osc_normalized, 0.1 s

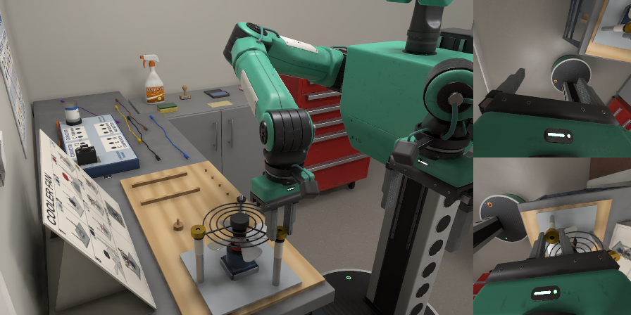R 563 170 160, 0 1 -100, 100 5 0, 29. L 436 356 264, 0 0 -100, 0 -100 0, 110. Base. Camera 903 650 605, -41 -80 -44, -89 45 1

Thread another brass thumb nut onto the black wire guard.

[0.000, 0.000, 0.000, 0.000, 0.000, 0.000, 0.21, 0.000, 0.000, 0.000, 0.000, 0.000, 0.000, -1.00, 0.000, 0.000, 0.000]
